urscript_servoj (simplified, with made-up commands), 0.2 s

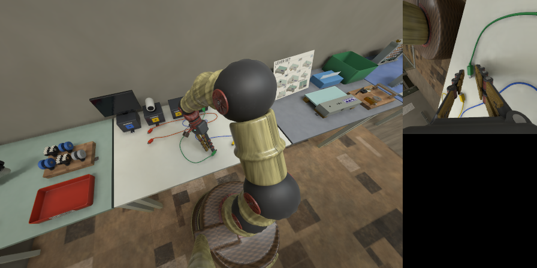R joints -17 9 26 106 -11 72 77, 379 51 55, -45 -33 -83, 67 49 -56, 30. Torso joints 66. Base. Camera 44 177 744, 53 -12 -84, -22 -98 0
servoj([-0.2904, 0.1508, 0.4497, 1.8482, -0.1969, 1.2582, 1.3485])
rq_move(197)
set_torso([0.066])
set_base([0.000, 0.000, 0.0000])

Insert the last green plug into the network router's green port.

servoj([-0.2916, 0.1526, 0.4590, 1.8549, -0.2021, 1.2416, 1.3485])
rq_move(217)
